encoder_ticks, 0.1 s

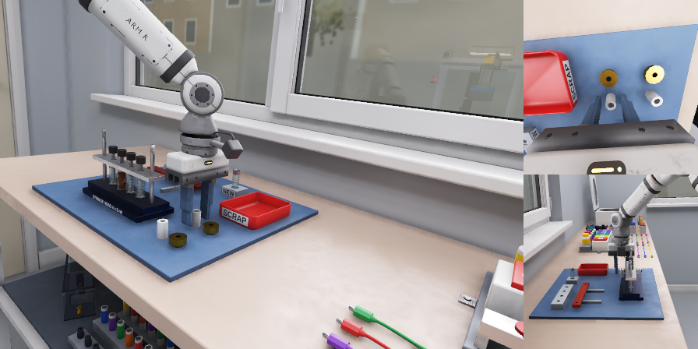R joints 43 39 92 0 49 -133, 487 -401 32, 1 0 -100, -100 1 -1, 34. Torso joints 429. Base. Camera 68 -847 284, 78 57 -26, 61 -79 10
2541,2487,3095,2052,2606,539,34,429,0,0,2048

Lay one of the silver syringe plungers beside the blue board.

2537,2443,3094,2051,2651,543,34,429,0,0,2048
